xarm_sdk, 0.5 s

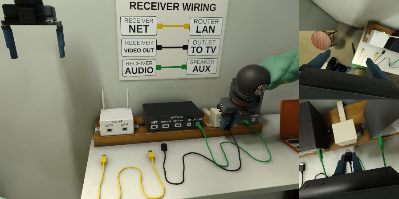R 628 -87 874, 42 -3 -91, -7 -100 0, 19. L 684 496 1129, 0 0 -100, 0 -100 0, 110. Camera 62 329 1213, 91 -21 -36, -23 -97 1
right.set_servo_cartesian([628.3, -87.5, 873.9, -179.8, -25.0, -4.1])
right.set_gripper_position(146)
left.set_servo_cartesian([684.3, 496.3, 1129.2, 179.9, 0.1, 0.0])
left.set_gripper_position(850)

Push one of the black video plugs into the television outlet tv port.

right.set_servo_cartesian([638.6, -93.2, 873.4, -179.8, -25.1, -4.1])
right.set_gripper_position(0)
left.set_servo_cartesian([684.2, 495.2, 1129.8, 180.0, 0.0, 0.0])
